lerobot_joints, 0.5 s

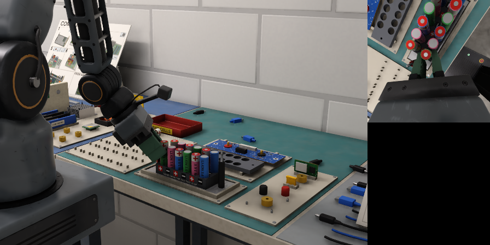R joints -18 31 135 -88 36 157, 418 -1 861, 34 -51 -79, -83 -56 0, 16. Torso joints 515. Base. Camera -319 -603 1213, 78 56 -29, 58 -81 -1
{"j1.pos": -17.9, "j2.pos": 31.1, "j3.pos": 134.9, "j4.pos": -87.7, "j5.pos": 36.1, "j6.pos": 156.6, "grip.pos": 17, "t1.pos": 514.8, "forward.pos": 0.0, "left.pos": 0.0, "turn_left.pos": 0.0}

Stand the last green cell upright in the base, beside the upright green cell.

{"j1.pos": -17.9, "j2.pos": 32.2, "j3.pos": 134.7, "j4.pos": -88.9, "j5.pos": 36.1, "j6.pos": 158.1, "grip.pos": 33, "t1.pos": 514.8, "forward.pos": 0.1, "left.pos": 0.0, "turn_left.pos": 0.0}
